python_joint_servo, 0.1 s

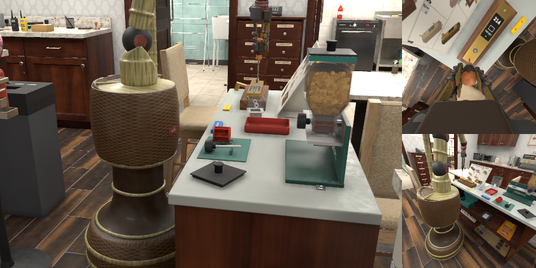R joints -48 13 16 89 0 61 82, 420 434 999, 0 1 -100, -57 -82 0, 31. Torso joints 117. Base. Camera 1109 -1416 1241, -45 83 -33, 88 48 0
arm.servo_j([-0.836, 0.223, 0.286, 1.561, 0.007, 1.063, 1.438])
arm.gripper.move(0.031)
torso.move(0.117)
base.move(0.000, 0.000, 0.000)

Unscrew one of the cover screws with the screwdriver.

arm.servo_j([-0.836, 0.232, 0.289, 1.552, 0.003, 1.067, 1.064])
arm.gripper.move(0.000)
